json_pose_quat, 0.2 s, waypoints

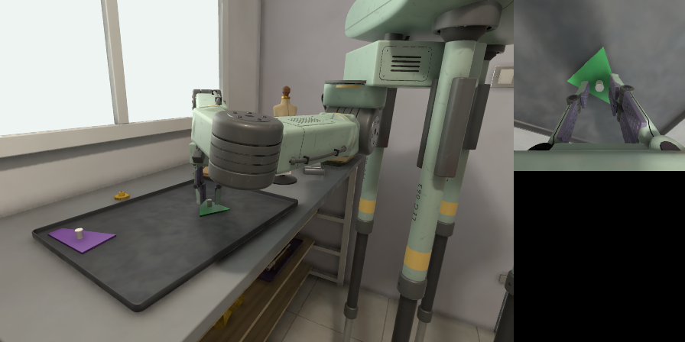R 565 -64 38, 0 0 -100, 99 -17 0, 33. Base. Camera 443 665 319, -1 -96 -27, -100 0 2
{"arm": {"position": [0.565, -0.064, 0.038], "rotation": [0.002, -0.765, -0.644, 0.000], "gripper": 0.033}, "base": [0.000, 0.000, 0.000]}

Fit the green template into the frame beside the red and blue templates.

{"arm": {"position": [0.565, -0.064, 0.030], "rotation": [0.002, -0.762, -0.648, 0.000], "gripper": 0.000}, "base": [-0.001, -0.001, 0.001]}
